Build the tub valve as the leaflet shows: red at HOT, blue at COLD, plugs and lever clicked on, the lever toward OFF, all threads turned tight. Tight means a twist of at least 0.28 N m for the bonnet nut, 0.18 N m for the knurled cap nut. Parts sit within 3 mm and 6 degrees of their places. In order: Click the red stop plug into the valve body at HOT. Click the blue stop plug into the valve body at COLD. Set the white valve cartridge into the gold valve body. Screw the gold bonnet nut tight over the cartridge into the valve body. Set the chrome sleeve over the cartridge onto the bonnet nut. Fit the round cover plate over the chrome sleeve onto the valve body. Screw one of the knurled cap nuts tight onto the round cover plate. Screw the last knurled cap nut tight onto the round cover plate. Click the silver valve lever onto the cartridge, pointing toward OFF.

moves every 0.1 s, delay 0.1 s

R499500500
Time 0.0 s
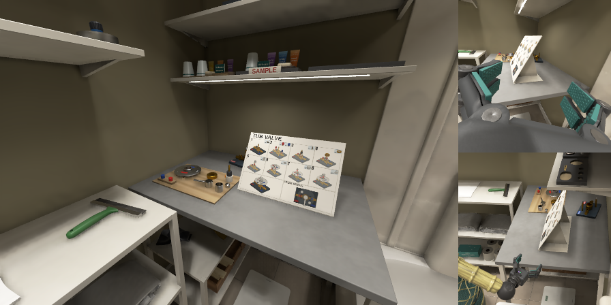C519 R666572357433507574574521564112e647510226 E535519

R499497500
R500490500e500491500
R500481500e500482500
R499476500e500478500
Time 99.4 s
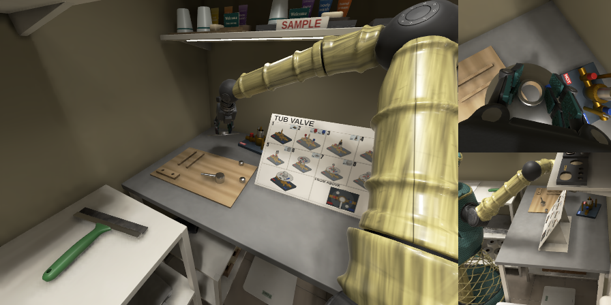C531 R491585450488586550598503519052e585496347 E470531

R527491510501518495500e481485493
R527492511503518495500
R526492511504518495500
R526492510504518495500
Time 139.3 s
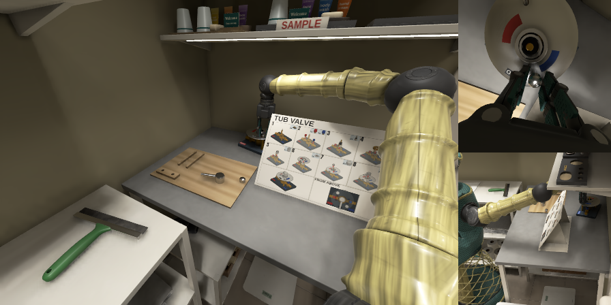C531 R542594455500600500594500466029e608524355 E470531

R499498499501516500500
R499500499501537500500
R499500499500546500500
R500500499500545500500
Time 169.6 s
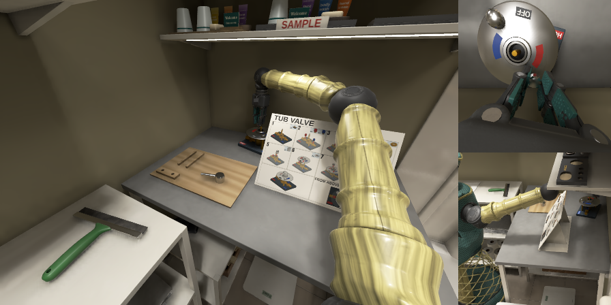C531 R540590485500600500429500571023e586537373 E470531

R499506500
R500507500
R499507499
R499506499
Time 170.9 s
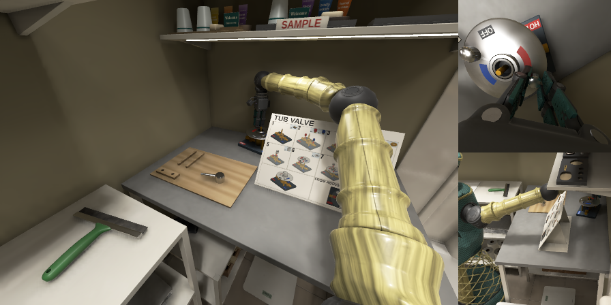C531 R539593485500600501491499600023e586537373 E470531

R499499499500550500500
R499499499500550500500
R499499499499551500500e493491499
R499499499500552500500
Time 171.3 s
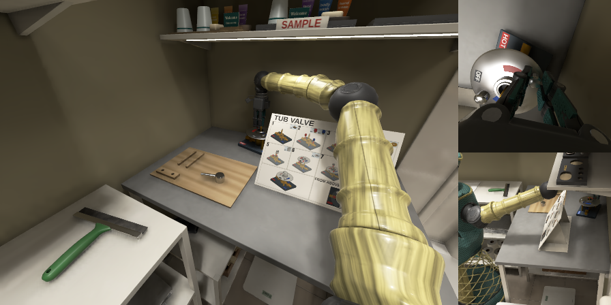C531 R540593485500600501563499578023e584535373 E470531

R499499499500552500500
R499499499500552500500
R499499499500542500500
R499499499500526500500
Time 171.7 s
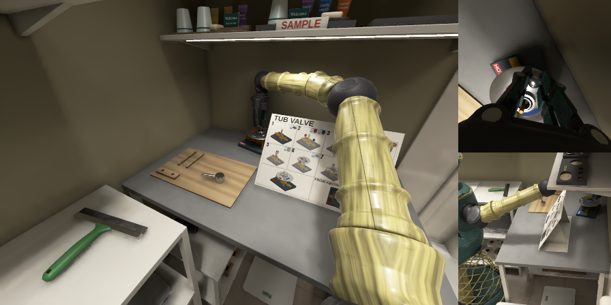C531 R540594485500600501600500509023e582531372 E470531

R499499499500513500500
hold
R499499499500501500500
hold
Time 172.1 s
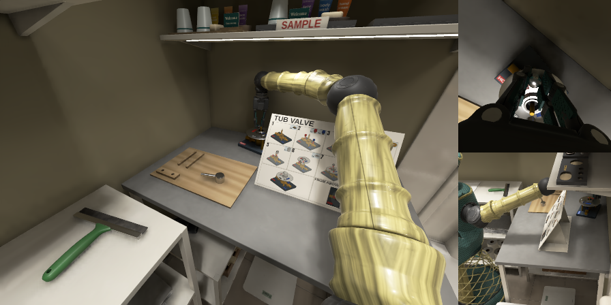C531 R540594485500600501599500484023e581530372 E470531

R499499499500500501510
R499499499500500500506
hold
hold
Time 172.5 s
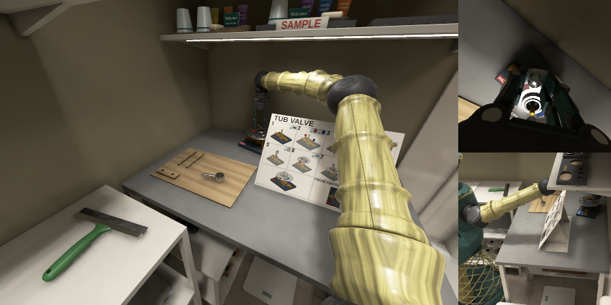C531 R540594485500600501599500484030e582530372 E470531

hold
R500499499500487500500
R499498499500467500500
R499498499500455500500
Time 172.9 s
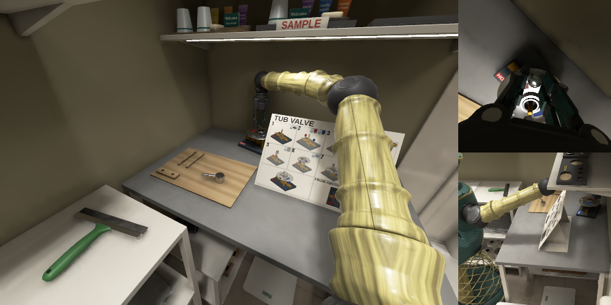C531 R540593485500600501600500499029e582531372 E470531

R500498499500451500500
R500499499500451500500
R500499499500451500500
R499499499500451500500
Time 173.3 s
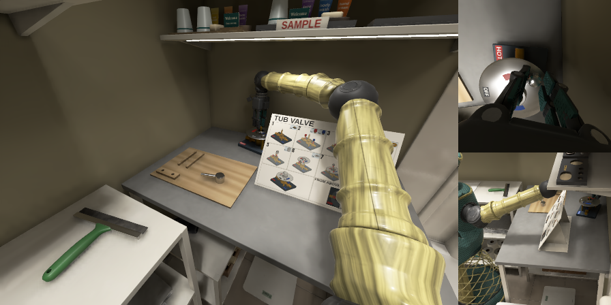C531 R540593485500600500574500567029e584534373 E470531

R499499500500451500500
R500499500500451500500e501503500
R500499499500451500500
R499499499500451500500
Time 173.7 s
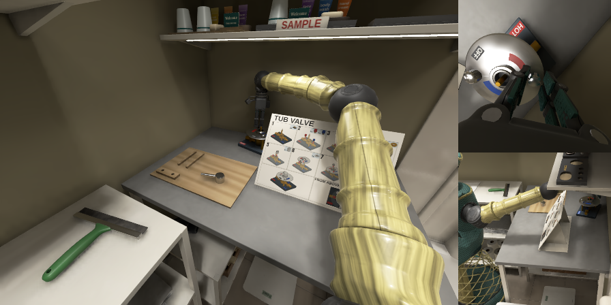C531 R540593485500600500509500600029e585536373 E470531

R499500499500451500500
R500500500500451500500
R500499499500451500500
R499499499500451500500
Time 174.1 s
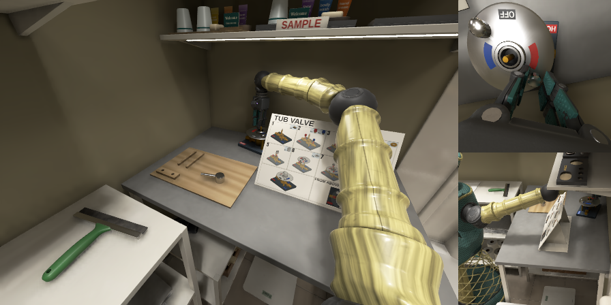C531 R540593485500600500438500579029e586539374 E470531

R498500499500452500500
R499501500501452500500
R500500500501451500500
R500499499500460500500
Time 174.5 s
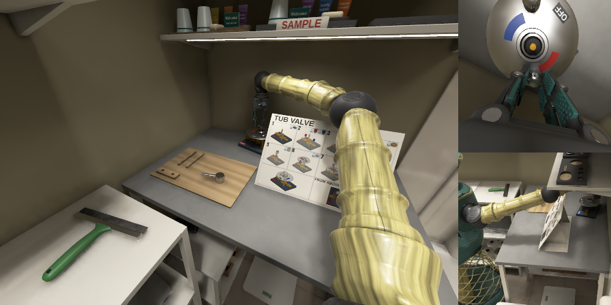C531 R540594485500600501401499516029e587541374 E470531

R499500499500475500489
R499500499500488500500
R500500499500496500500
hold
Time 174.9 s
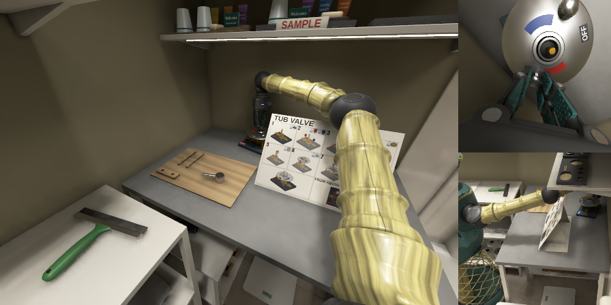C531 R540594485499600501402499483021e588543374 E470531

hold
R499499499500513500496
R499499499500533500500
R499499499500545500500
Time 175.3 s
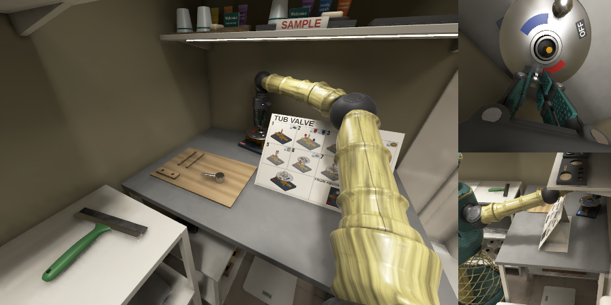C531 R540594485499600501400499497021e588542374 E470531

R499499499500549500500
R499499499500549500500
R499499499499549500500e495492499
R499499499499549500500
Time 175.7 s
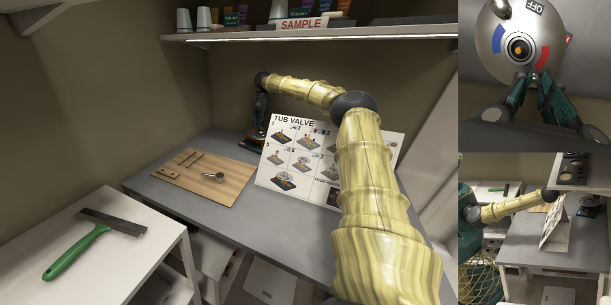C531 R540594485500600501424499566021e587541374 E470531

R499499499500550500500
R499499499500550500500
R499499499500549500500
R498499499500549500500
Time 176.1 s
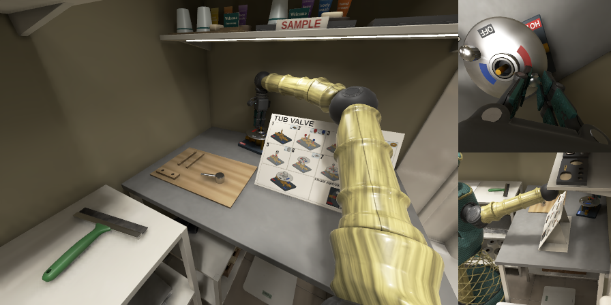C531 R540594485499600500490499600021e586538373 E470531

R499499499500549500500
R499499499500549500500
R499499499500549500500
R499499499500549500500
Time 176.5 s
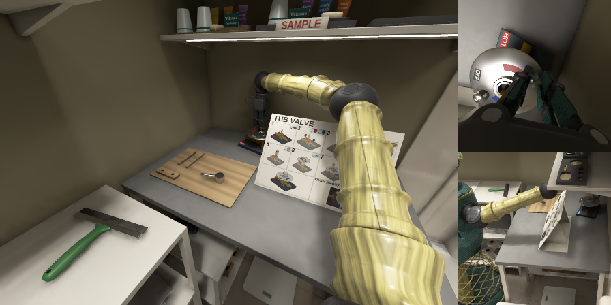C531 R540594485500600501561500579021e585535373 E470531

R499499499500549500500e493491499
R499499499499549500500
R499499499500549500500
R499499499500540500500
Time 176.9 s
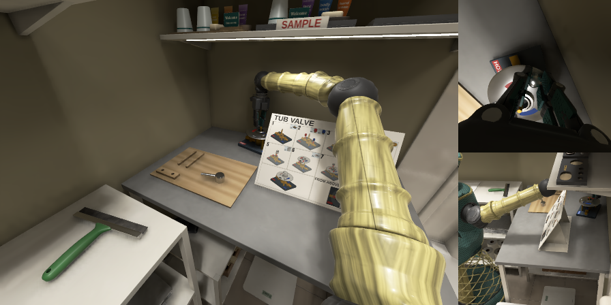C531 R540594485500600500599500516021e583532372 E470531

R499499499500525500500
R499499499500513500500
hold
hold
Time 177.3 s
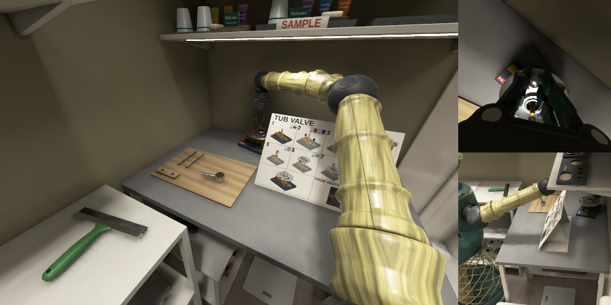C531 R540594485500600501598500482021e582530372 E470531

R499499499500500500510
R499499499500500500507
hold
hold
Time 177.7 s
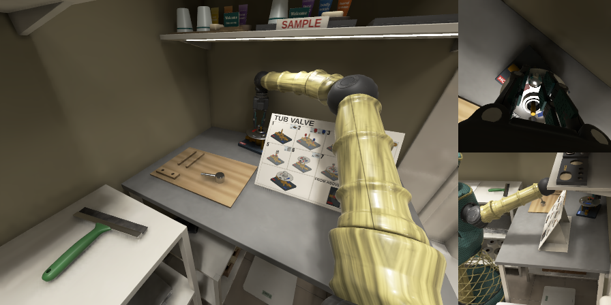C531 R540594485500600501598500482028e582530372 E470531

hold
R499498500500498500500
R499496500500495500500
R499496499500483500500
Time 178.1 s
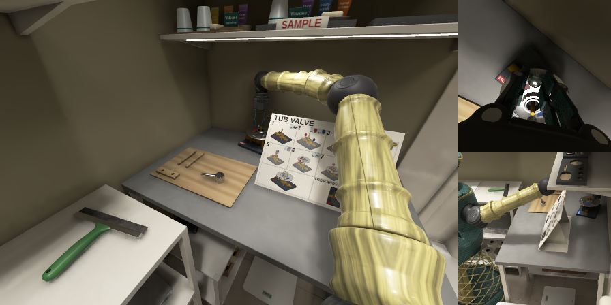C531 R540593485500600500599500485028e582530372 E470531

R500498499500465500500
R500500499500454500500
R500500500500452500500
R499499499500452500500
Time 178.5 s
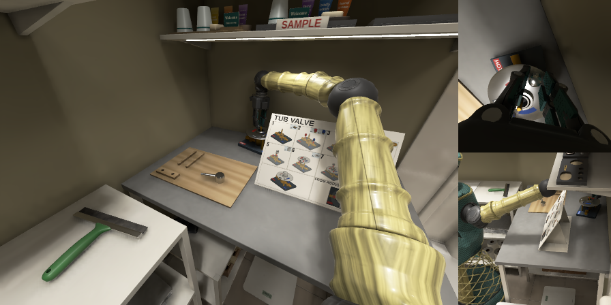C531 R540593485500600500593500538028e583532372 E470531

R500499499500452500500
R500499499501452500500
R499499500500451500500
R499499499500452500500
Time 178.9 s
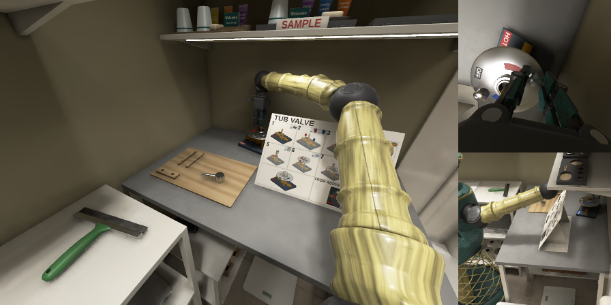C531 R540593485500600501543500590028e585535373 E470531

R499499499500452500500e502502500
R500499499500452500500
R500499500500452500500
R500500500500452500500
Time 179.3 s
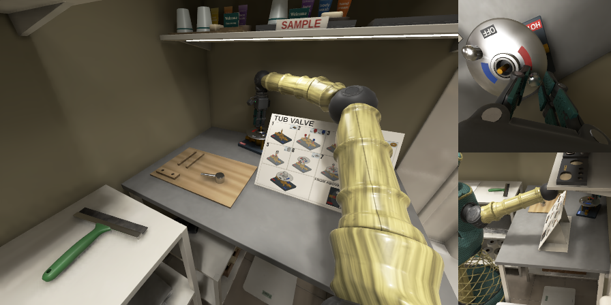C531 R540593485500600500471500596028e586537373 E470531

R499499499500451500500
R499499499501451500500
R499500499501452500500
R499501499500452500500
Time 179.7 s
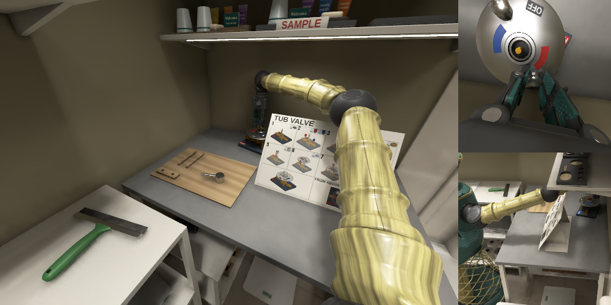C531 R540593485499600501414499550028e587540374 E470531

R499501500500452500500
R499500500500461500500
R500500499500475500500
R500500499500488500500
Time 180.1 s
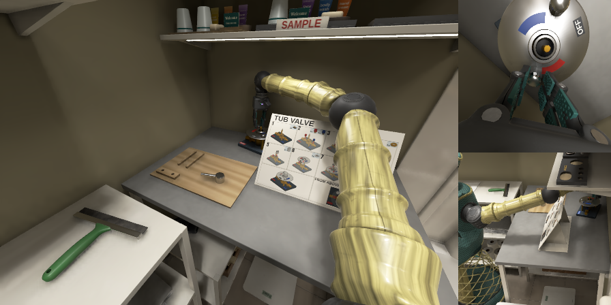C531 R539594485499600500401499490028e588542374 E470531

R500499499500496500500
R499499499
R499499499500500499490
hold
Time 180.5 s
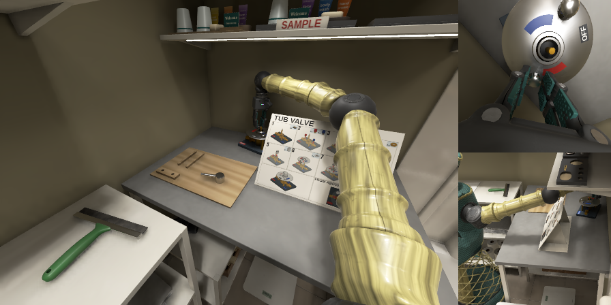C531 R540594485499600500402499483028e588543374 E470531

hold
hold
hold
R499499499500513501495
R499499499500533501500
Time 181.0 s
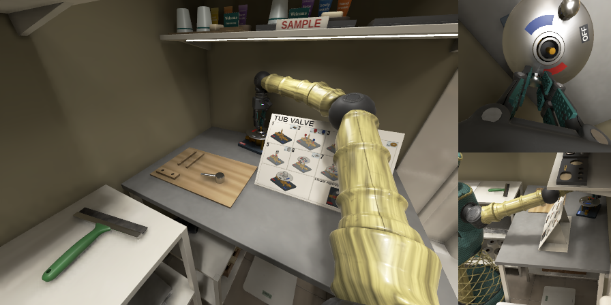C531 R540594485500600500402500483022e587542374 E470531

R499499499500545500500
R499499499500549500500
R499499499500549500500
R499499499500549500500
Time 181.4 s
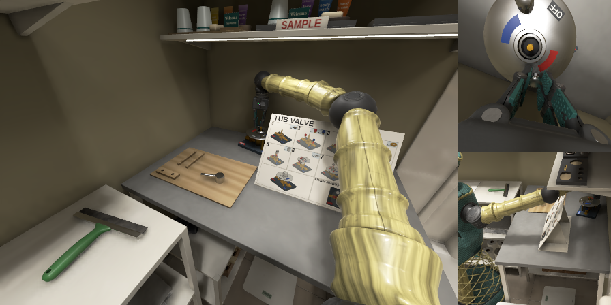C531 R540594485499600500409499542021e588541374 E470531

R499499499500549500500e496491499
R498499499500549500500
R498499499500549500500
R498499499499550500500
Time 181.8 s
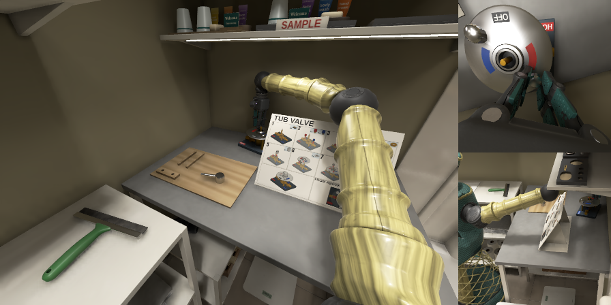C531 R540594485500600501463499593021e586538373 E470531

R499499499499550500500
R499499499500549500500
R499499499500549500500
R499499499500549500500
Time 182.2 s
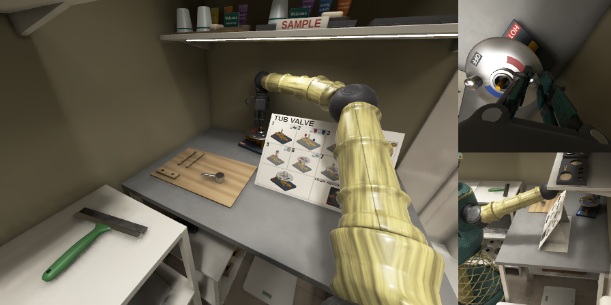C531 R540594485500600500537500593021e585536373 E470531

R498499499500549500500
R498498499500549500500
R498499499500549500500
R499499499500549500500e493490499
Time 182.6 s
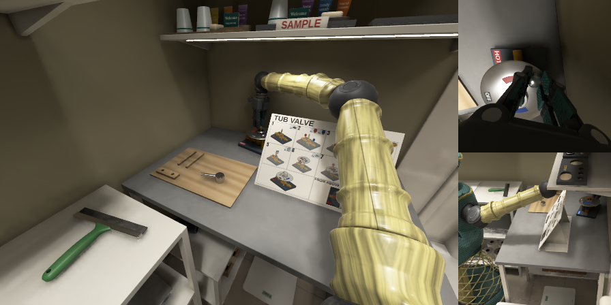C531 R540594485500600501590500543021e584533372 E470531

R499499499500539500500
R499498499500525500500
R499498499500513500500
hold
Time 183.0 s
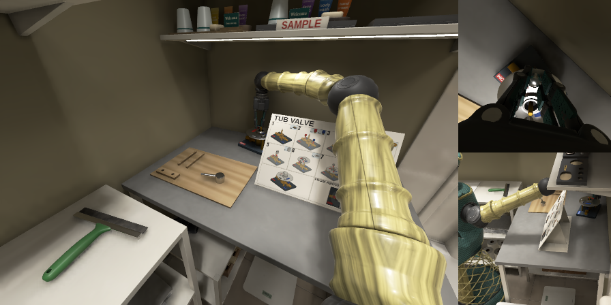C531 R540594485500600501599500486021e582530372 E470531

hold
R498498499500500500510
R498498499500500500507
hold
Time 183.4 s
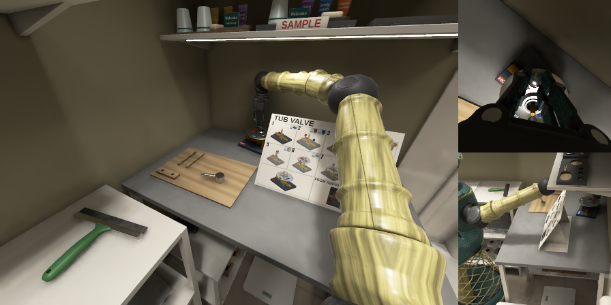C531 R540594485500600501598501482028e582530372 E470531

hold
R501500500500499500500
R500498500500497500500
R499496499500491500500
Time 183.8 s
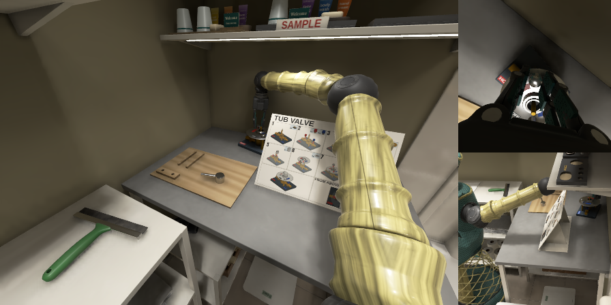C531 R540594485500600501599501483028e582530372 E470531

R499497499500474500500
R500499499500458500500
R500500500500453500500
R499499499500452500500
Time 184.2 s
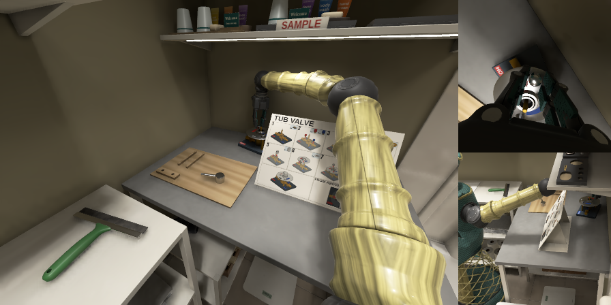C531 R540593485499600501598500520028e583532372 E470531

R499498499500451500500
R500499499500452500500
R500500500501452500500
R499499499501452500500
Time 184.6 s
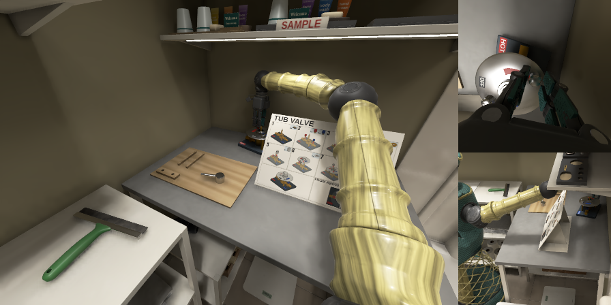C531 R540593485500600500559500581028e584535373 E470531

R499498499500452500500
R500499499500452500500
R500500500500451500500
R500500499500451500500
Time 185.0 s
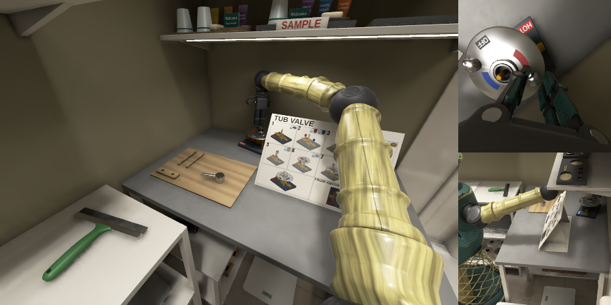C531 R540593485499600501489499599028e586538373 E470531

R499499499500452499500
R499499499501452500500
R499500499500452500500
R500500500500452500500
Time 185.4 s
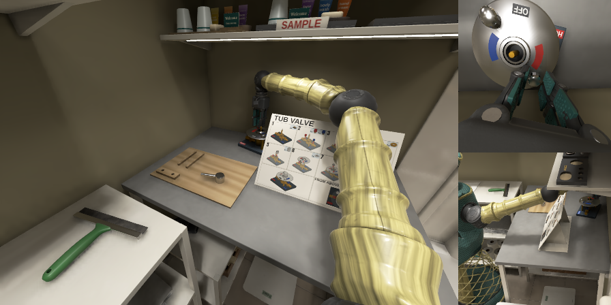C531 R540593485499600501424499566028e587540374 E470531

R499500500500451500500e500502500
R499500499501455500500
R499500499501468500500
R500501499500482500500
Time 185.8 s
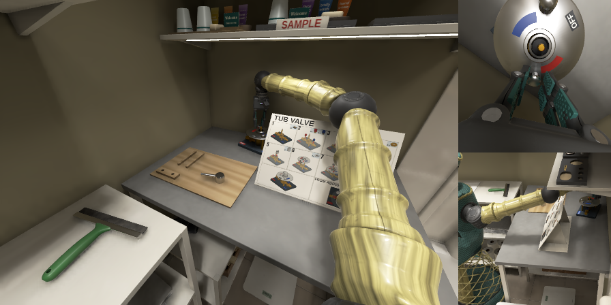C531 R539593485499600501400499499028e588542374 E470531

R500500500500492500500
R499499499
hold
R499499499500500500489
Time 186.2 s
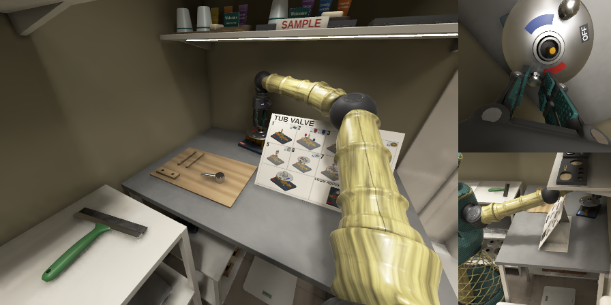C531 R540594485499600501402499482028e588542374 E470531

hold
hold
hold
R499499499500505499500
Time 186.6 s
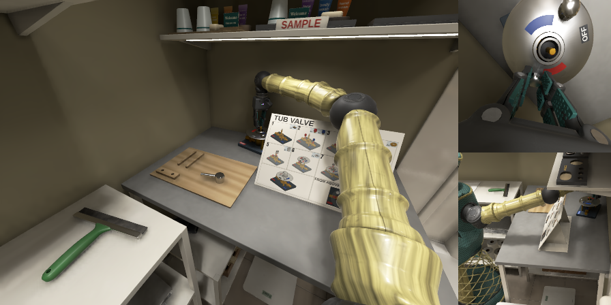C531 R540594485499600501402499482021e588542374 E470531

R499499499500523500495
R499499499500541500500
R499499499500548500500
R498499499500549500500
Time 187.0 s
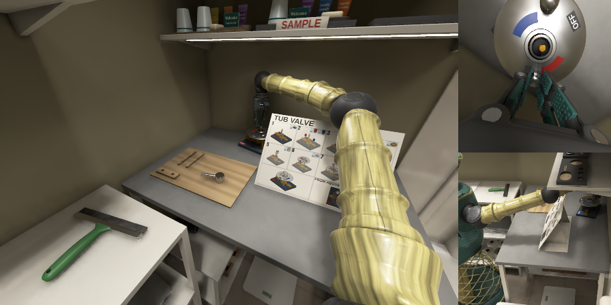C531 R540594485500600501401500515021e588541374 E470531

R498499499500549500500
R498499499500549500500
R499499499500549501500
R499499499500549501500
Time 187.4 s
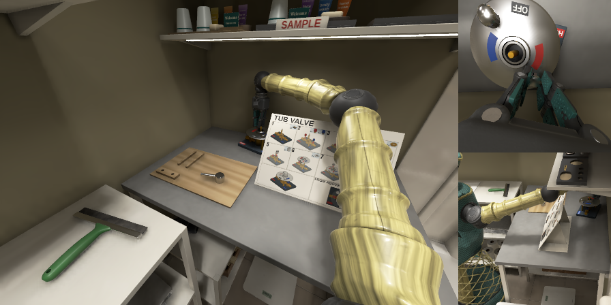C531 R540594485500600501438499579021e587539374 E470531

R499499499500550500500
R498499499499549500500e494491499
R498499499499549500500
R498499499500549500500
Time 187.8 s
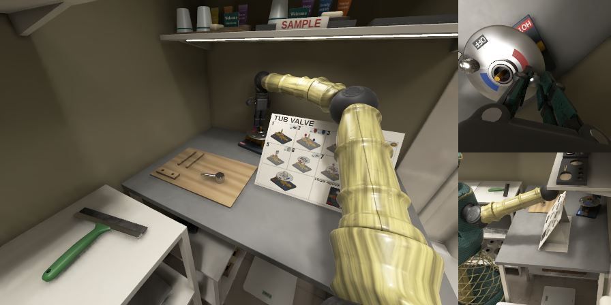C531 R540594485500600501509499600021e586537373 E470531

R499499499500549500500
R499499499500549500500
R498499499500549500500
R498499499500549500500
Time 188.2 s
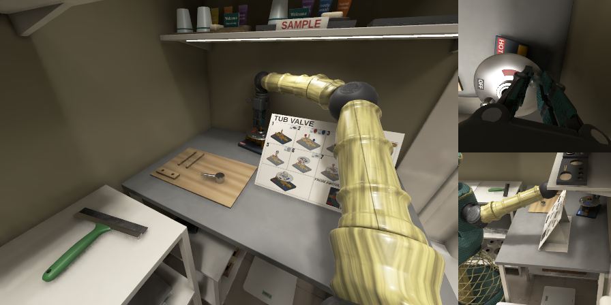C531 R540594485500600501574500567021e584534373 E470531

R498499499500549500500
R499499499500546500500
R499499499500533500500
R498499499500519500500
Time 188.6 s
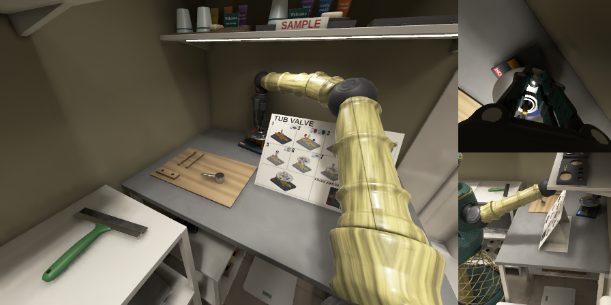C531 R540594485500600501600500500021e583532372 E470531

R498499499500508500500
hold
hold
R498499499500499500510
